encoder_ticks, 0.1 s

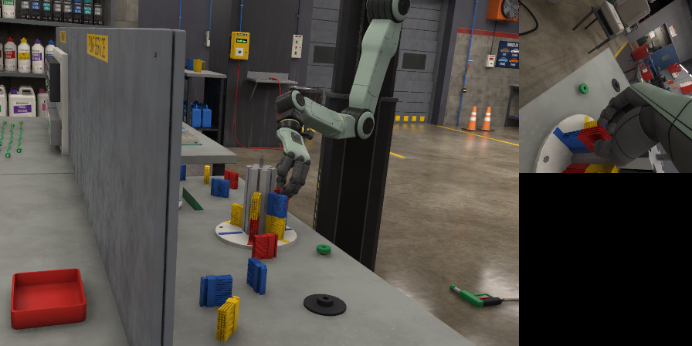R joints 51 9 99 30 -77 -76, 501 -360 131, 14 -33 -93, 94 33 3, 21, tips 19 36 148, 31 77 150, 9 76 150, -13 51 69. Torso joints 736. Base. Camera 1944 -576 510, -97 10 -23, 8 99 7
2626,2156,3175,2389,1173,1188,21,19,36,148,31,77,150,9,76,150,-13,51,69,736,0,0,2048

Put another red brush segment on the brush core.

2633,2137,3247,2380,1124,1221,32,19,30,148,31,81,150,9,82,150,-13,49,76,736,0,0,2048
